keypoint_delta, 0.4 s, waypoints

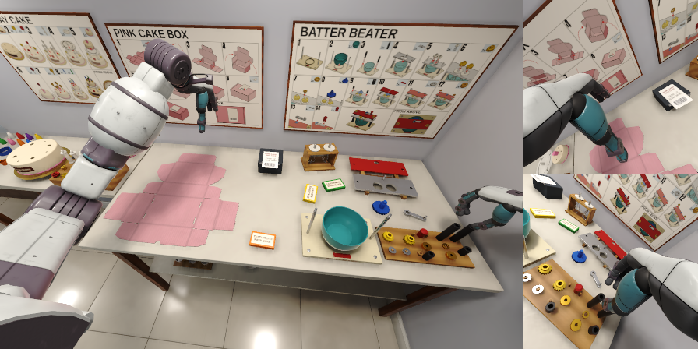R 682 578 349, 0 100 0, -15 0 99, 31, tips 21 32 154, 33 83 155, 9 84 154. L -199 401 666, 0 100 0, -12 0 -99, 119, tips 21 13 152, 30 -130 154, 6 -130 154. Base. Camera 749, 0 73 68, 100 0 0

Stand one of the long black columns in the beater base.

R498559502501500504502500495t500500500i500500500m500500500 L500500500 B500500500
